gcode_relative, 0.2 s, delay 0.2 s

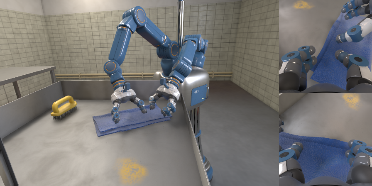R 287 -661 977, 66 -7 -75, -16 -99 -5, 101, tips 0 -63 116, 15 61 118, -15 61 117. L 335 -540 980, 8 -74 -67, -98 -19 10, 42, tips 0 33 116, 15 -32 117, -15 -32 117. Camera 812 -989 1275, -77 56 -32, 60 80 -4

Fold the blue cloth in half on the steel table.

T1 G91 G1 X0.6 Y-0.7 Z-7.7 A0.0 B0.0 C0.0 S100.6
T2 G91 G1 X0.2 Y1.2 Z-7.4 A0.0 B0.0 C0.0 S42.4
